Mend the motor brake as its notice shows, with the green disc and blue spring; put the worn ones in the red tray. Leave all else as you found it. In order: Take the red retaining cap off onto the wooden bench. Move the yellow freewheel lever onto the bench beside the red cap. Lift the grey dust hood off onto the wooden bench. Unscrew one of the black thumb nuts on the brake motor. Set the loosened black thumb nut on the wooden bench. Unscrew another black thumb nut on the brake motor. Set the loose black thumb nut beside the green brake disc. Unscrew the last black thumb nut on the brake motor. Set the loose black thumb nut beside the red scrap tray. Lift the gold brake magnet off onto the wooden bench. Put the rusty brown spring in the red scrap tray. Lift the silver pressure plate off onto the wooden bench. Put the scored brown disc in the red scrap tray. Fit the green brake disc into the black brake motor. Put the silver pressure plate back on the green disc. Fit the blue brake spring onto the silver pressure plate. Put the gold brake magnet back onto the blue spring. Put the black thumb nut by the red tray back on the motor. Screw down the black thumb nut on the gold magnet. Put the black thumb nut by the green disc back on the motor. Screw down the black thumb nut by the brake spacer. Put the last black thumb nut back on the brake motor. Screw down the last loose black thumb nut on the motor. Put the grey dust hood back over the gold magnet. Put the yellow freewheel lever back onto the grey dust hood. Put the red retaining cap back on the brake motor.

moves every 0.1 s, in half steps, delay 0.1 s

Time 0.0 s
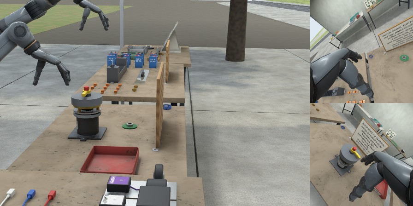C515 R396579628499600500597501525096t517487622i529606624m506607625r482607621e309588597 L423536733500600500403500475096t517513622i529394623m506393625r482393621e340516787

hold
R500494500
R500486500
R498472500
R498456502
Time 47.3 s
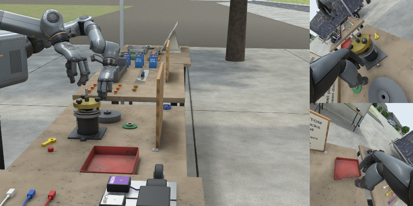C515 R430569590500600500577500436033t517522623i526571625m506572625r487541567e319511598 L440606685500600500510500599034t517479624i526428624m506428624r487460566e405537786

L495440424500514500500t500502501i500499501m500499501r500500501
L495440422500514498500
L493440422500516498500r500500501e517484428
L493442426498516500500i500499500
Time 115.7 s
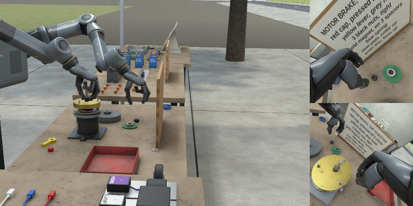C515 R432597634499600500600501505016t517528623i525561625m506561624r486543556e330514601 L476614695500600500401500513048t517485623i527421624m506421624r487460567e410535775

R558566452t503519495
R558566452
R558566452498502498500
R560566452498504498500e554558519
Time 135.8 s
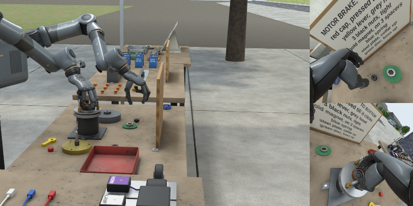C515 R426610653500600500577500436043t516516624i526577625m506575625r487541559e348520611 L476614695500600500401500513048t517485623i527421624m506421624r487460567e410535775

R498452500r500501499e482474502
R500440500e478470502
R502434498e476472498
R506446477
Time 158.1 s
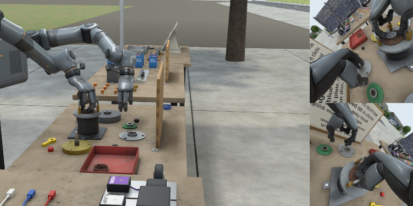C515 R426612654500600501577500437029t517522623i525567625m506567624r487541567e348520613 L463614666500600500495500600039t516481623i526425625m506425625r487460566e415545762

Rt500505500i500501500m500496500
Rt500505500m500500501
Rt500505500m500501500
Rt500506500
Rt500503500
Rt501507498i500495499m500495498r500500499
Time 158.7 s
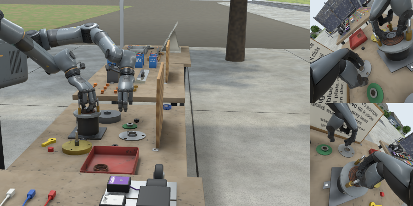C515 R426612654500600501577500437021t517528624i525567625m506565624r487541566e348520613 L463614666500600500495500600039t516481623i526425625m506425625r487460566e415545762

Rt501514496i499491498m500491497r500500497
Rt502520494i499489497m500489496
Rr500500497
Rt502520494i499490497r500500497
Rm500492497r500500497
Rr500500497
R500504500
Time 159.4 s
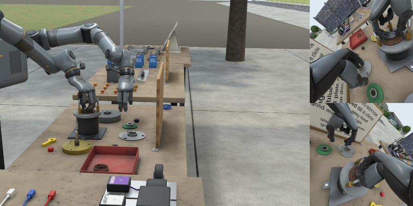C515 R426612654500600501577500437019t517529623i525566625m506563624r487541562e348520612 L463614666500600500495500600039t516481623i526425625m506425625r487460566e415545762

R500496500r500500497
R500486500
R500462500t502516496i499491498m500493498r500501497
R500438500t502514496i499492498m500494498e480466504
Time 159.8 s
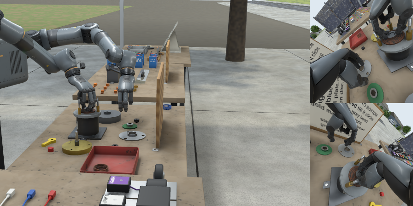C515 R426611654500600500577501437019t516529623i525566625m506562624r487541559e348519612 L463614666500600500495500600039t516481623i526425625m506425625r487460566e415545762

R498424500t502516495i499491497r500501499
R500420498t502513496i499492498m500494498r500501499
R510440475t502515496r500501499
R521468452t502517495i499491497m500493497
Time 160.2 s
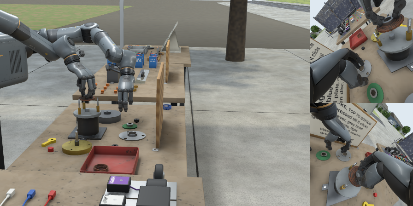C515 R426596653500600500577500437019t516529623i525566625m506563624r487542557e342512612 L463614666500600500495500600039t516481623i526425625m506425625r487460566e415544762

R531498427t502519494i499489497m500492497
R538520410e494520476
R539532404e498524478
R539534404e500530478
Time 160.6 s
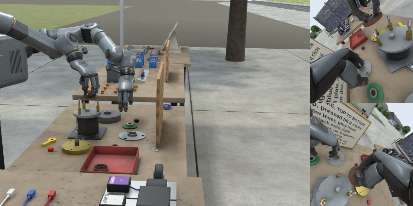C515 R432594639499600500577501437019t516529623i525566625m506563624r486543556e339514607 L463614666500600500495500600039t516481623i526425625m506425625r487460566e415544762

R539534406e504532482
R539534406
R539534406
R539532406498500498500
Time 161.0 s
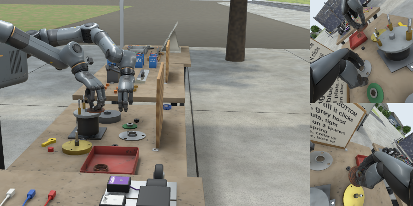C515 R441601617499600501577501437019t516529623i525566625m506563624r486543556e340521603 L463614666500600500495500600039t516481623i526425625m506425625r487460566e415544762

R539532406
R539534408e522538500
R539534408
R538534410
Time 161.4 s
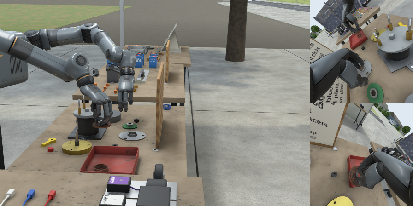C515 R450609596499600500577501437019t516529623i525566625m506563624r486543556e344530602 L463614666500600500495500600039t516481623i526425625m506425625r487460566e415544762

R533536421
R526538437
R515534466
R507528489
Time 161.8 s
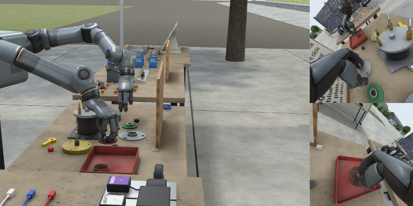C515 R457617579499600500578501437019t516529623i525566625m506563624r486543556e350542603 L463614666500600500495500600039t516481623i526425625m506425625r487460566e415544762

R502514502
hold
hold
Rt504519494
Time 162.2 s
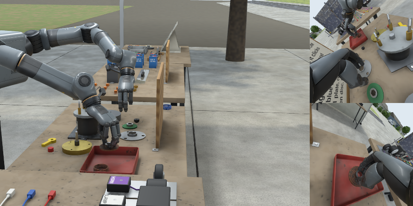C515 R457621577500600500578500437019t516529623i525566625m506563624r486543556e351545604 L463614666500600500495500600039t516481623i526425625m506425625r487460566e415544762

R500500500
R498508504
R497522506
R499540506e511516507
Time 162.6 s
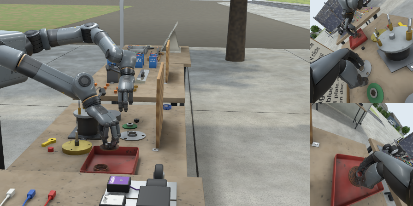C515 R457622578500600500577500437018t517529623i525566625m506562624r486543556e351546604 L463614666500600500495500600039t516481623i526425625m506425625r487460566e415544762

R500552502
R500550500
R500542500
R498528500
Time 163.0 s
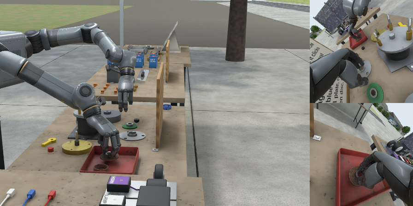C515 R457631578500600500577500437018t517529623i525566625m506562624r486543556e353551605 L463614666500600500495500600039t516481623i526425625m506425625r487460566e415545762

R498516500
R500506500
hold
hold
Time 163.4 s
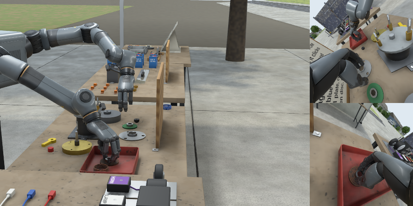C515 R457636578500600500577500437018t517529623i525566625m506562624r486543556e354554606 L463614666500600500495500600039t516481623i526425625m506425625r487460566e415544762

R500502500t501510498i500494499m500496499
R500498500t500499500i500499500m500499500
R500496500i500501500m500501500
Rt500499500i500502500m500502500
R500496500t500499500i500503500m500503500
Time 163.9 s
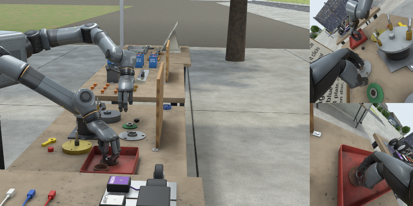C515 R457636578500600500577500437021t517527624i525566625m506563625r486543556e354553605 L463614666500600500495500600039t516481623i526425625m506425625r487460566e415545762

R500494500t500498500i500503500m500503500
R500494500t500492500i501507500m500510500r500499504
R500496500t500491500i501507500m500511500r500499505
R500496500r500499505
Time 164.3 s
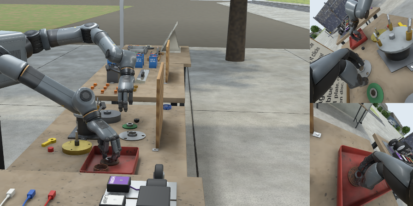C515 R457635578500600500577500437028t517524624i526571625m506568625r486542557e354553605 L463614666500600500495500600039t516481623i526425625m506425625r487460566e415545762

Rr500499506
Rm500501500r500499505
Rr500499504
R498498500r500500502
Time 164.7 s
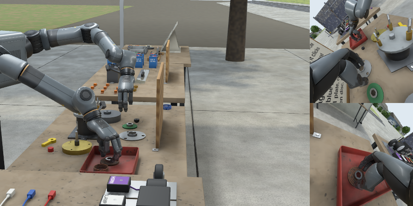C515 R457634578500600500577500437042t517518624i526576625m506576625r487541564e354553605 L463614666500600500495500600039t516481623i526425625m506425625r487460566e415545762

R498488500 L503502508500502500500
R498474502t500503500i500495500m500497500r500500501 L508506519
R490458505t500505500i499494500m500495500e489462491 L516514537500504498500
R479446510t500505500m500495500 L521520550500506498500
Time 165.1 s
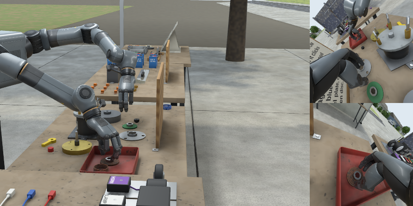C515 R457632578500600500577500437041t517518624i526575625m506576625r487540566e353551605 L464615668500600500496500600039t516481623i526425625m506425625r487460566e415545763

R460444520t500501500m500499500 L521528548500504500500
R446450527t500506499i500496499m500497499r500500499 L516534537
R446458525t500501500i500500499m500499500r500500501 L508532519502502500500
R454466521t500504499i500498499m500498499r500500499 L503522506
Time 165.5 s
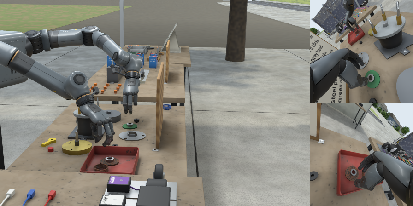C515 R449620582501600499577499437032t517522624i526570625m506571625r487540567e344538599 L468621678500600500499500600039t516481623i526425625m506425625r487460566e415549767

R467476515t500499500i500502500m500500501r500500501e473470491 L500510500
R479486510 L500504500
R490492505500502502500
hold
